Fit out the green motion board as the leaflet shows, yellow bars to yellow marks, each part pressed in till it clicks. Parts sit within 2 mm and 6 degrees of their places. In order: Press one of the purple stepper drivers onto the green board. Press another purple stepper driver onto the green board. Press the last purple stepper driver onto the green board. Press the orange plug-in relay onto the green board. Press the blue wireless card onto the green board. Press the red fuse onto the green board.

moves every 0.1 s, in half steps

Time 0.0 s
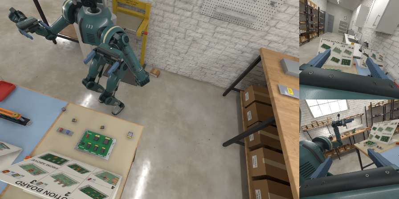C556 R354652460584507447446504416110e319706535 L457623368459508409409495541110e513686413

L500500500500500500460
L493510496501506499460
L483528492504514496460
L472546486505522494460
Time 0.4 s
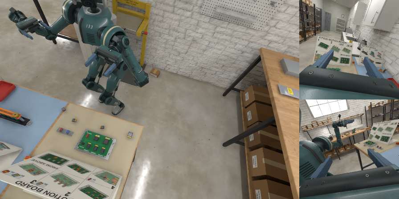C556 R354652460584507447446504416110e319706535 L455627366453510413412496547088e512689414

L465558482507528493464
L462566479508532491500
L459570479508534488500
L458570481508534488500
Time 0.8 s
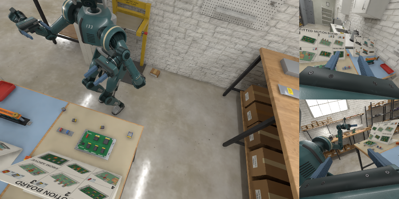C556 R354652460584507447446504416110e319706535 L447641362434519427425498567057e508699418

L458572481508534488500
L459570479508534488500
L461570480508534488500
L462570482505532488500
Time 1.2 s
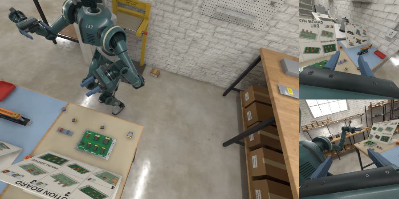C556 R354652460584507447446504416110e319706535 L438656358420529447444500583057e506703420

L462570482505532488500
L462570482505534488500
L462568482505534488500
L464570480504534487500
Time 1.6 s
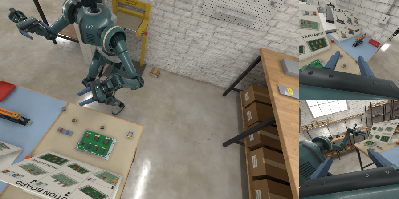C556 R354652460584507447446504416110e319706535 L430672354413538469467500594057e505703419

L465570482502534486500
L465570482502534486500
L465570482502532486500
L467570480499532486500e462488468
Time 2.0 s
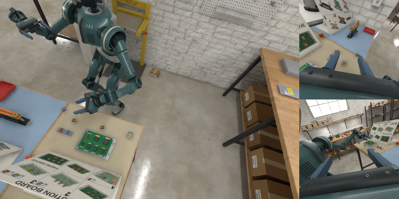C556 R354652460584507447446504416110e319706535 L422687350412547492492501600057e501699413

L468568482499532486500e453490465
L470564483501532487500
L474560484501528490500
L481550488500520492500
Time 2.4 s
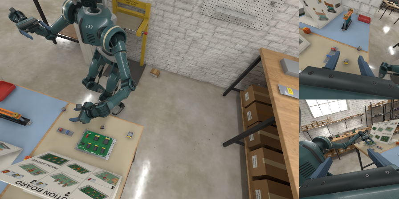C556 R354652460584507447446504416110e319706535 L416700347417554512514500599057e491696405

L488540492500510494500
L496526496500504497500
L499514499
hold
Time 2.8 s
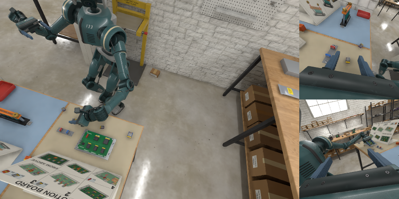C556 R354652460584507447446504416110e319706535 L415705346418556515518500598057e487696404

hold
hold
L493518505500496500476
L486536509500494500500
L483544509500494500500
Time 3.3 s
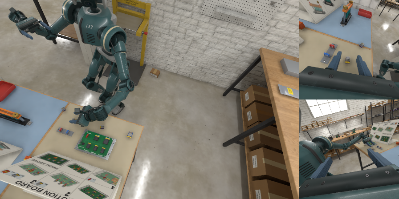C556 R354652460584507447446504416110e319706535 L413709347418556513515500599042e488699406

L486540506499494499500
L489532503
L493522502
L496514502
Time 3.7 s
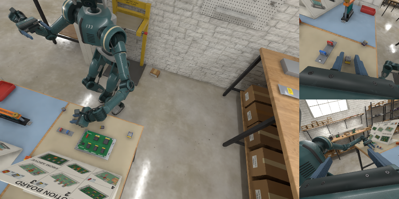C556 R354652460584507447446504416110e319706535 L411716348418556510513500599033e488702408

L497506500
hold
L500500500
hold
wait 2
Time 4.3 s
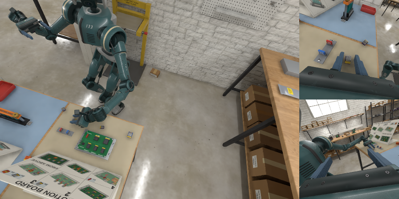C556 R354652460584507447446504416110e319706535 L411717348418556510513500599033e488702408

L501500499500500500468
hold
L500500500
hold
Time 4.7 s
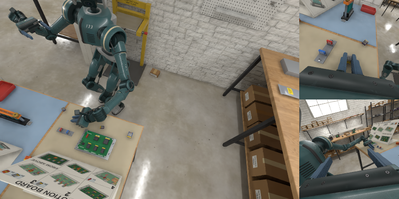C556 R354652460584507447446504416110e319706535 L411717348418556510513500599014e488702408

hold
hold
L500484500
L501456499
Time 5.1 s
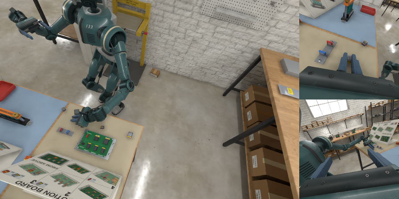C556 R354652460584507447446504416110e319706535 L411714348418556510513500599013e488702408

L509436484500492500500e501482487
L524430462500480500500
L536446440501472501500
L544470426500466503500
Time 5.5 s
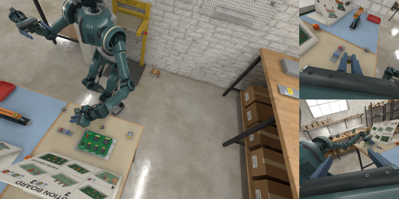C556 R354652461584507447446504416110e319706535 L416702339417556498497500600013e489697405

L548490422500462500500
L549498420500460500500
L550498421500460500500
L551500427500460500500e504494498
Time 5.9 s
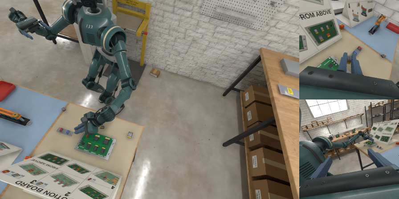C556 R354652460584507447446504416110e319706535 L427701322421556475469500595013e492693404

L550500434500460500500
L548500441500460500500
L550500448500460500500
L549500455500462500500
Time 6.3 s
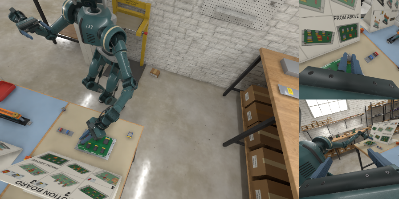C556 R354652460584507447446504416110e319706535 L438701310432556453443499582013e494692404

L549500464499462499500
L550500470499460499500e519506512
L549498477500460500500
L547500484501462501500
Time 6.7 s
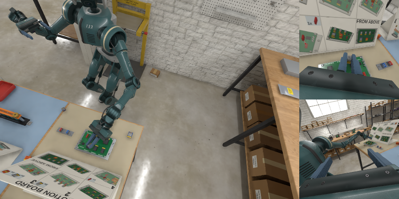C556 R354652460584507447446504416110e319706535 L448701303448556435422500562013e498693407

L549500488500462500500
L551500489500460500500
L549502491500462500500
L544508491500466500500
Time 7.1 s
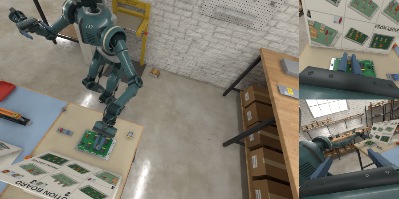C556 R354652460584507447446504416110e319706535 L459701301468556423408500538013e502693409

L532518494500476500500
L518528498500486500500
L508526500500492500500
L503516500
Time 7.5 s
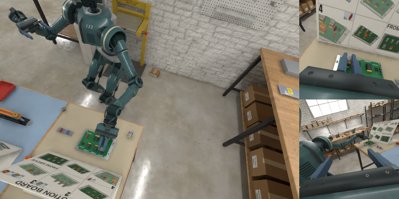C556 R354652460584507447446504416110e319706535 L462706301476556420404500529013e502696411

hold
L500502500
hold
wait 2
L499512499
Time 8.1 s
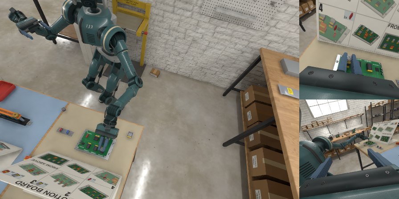C556 R354652460584507447446504416110e319706535 L462706301476556420404500529013e502696411

L499522499499502501500e493514507
L499522501
L500514500
L497506500
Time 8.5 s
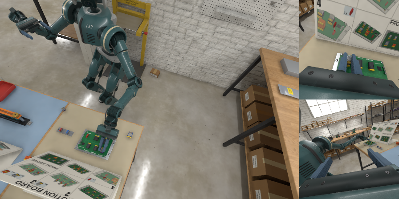C556 R354652460584507447446504416110e319706535 L462710301475555420404500529013e501698412

L496504502
L497502500
L500502497
L503502497
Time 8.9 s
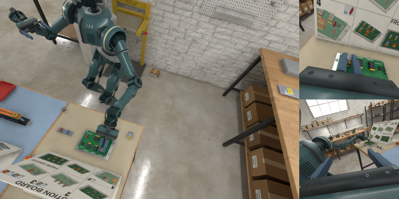C556 R354652461584507447447504416110e319706535 L462711301475555420404500529013e501698412

hold
L504502498
L504502501
L500502503
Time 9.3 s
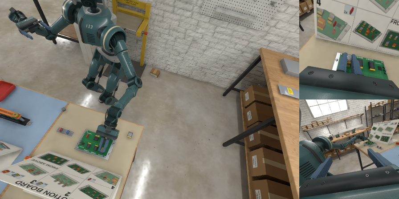C556 R354652461584507447446504416110e319706535 L462711301475555420404499530013e502698413

hold
L496502502
L496504502
L499510499
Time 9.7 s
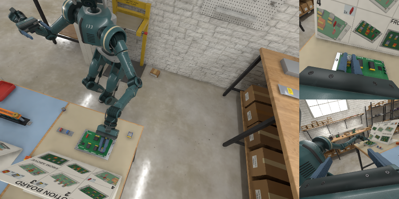C556 R354652460584507447447504416110e319706535 L462711301476555420404500529013e501699413

L500518500
L501530501
L501542501
L501544501
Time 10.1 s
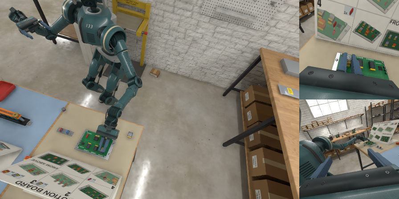C556 R354651461584506447446504416110e319706535 L462711301475553419404500529013e502700414

L501540501
L500526500
L500510500
L499502499
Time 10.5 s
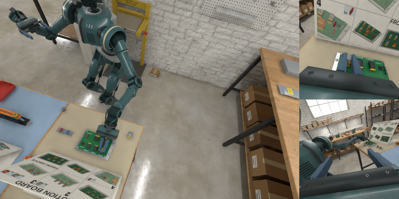C556 R354652461584506447446504416110e319706535 L462711301475554419404500529013e502699413

L499496499
L501494499
hold
hold
L500494500500500500514
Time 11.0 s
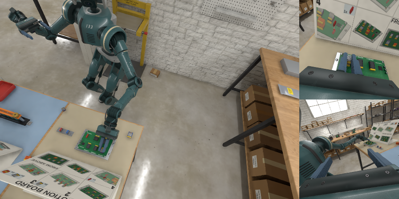C556 R354652460584507447446504416110e319706535 L462711301475555420404500530013e502698413

L500496500
hold
L500504500501500501500
hold
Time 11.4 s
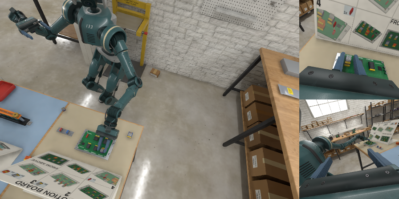C556 R354652460584507447446504416110e319706535 L462711301475555420404500530027e502698412

hold
hold
hold
L500472500
L502442504
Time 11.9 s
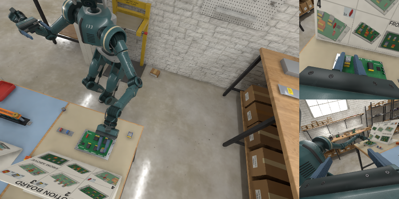C556 R354652460584507447446504416110e319706535 L462707301475555420404499530027e502698412

L509430519
L513442536
L511452535
L505462524
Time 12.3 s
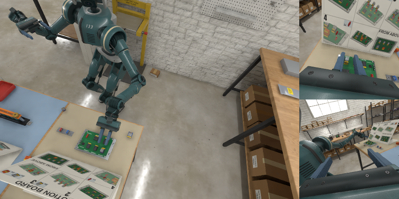C556 R354652461584507447447504416110e319706535 L464695307475555420404499529027e507693413

L500478511
hold
hold
hold
B501501503
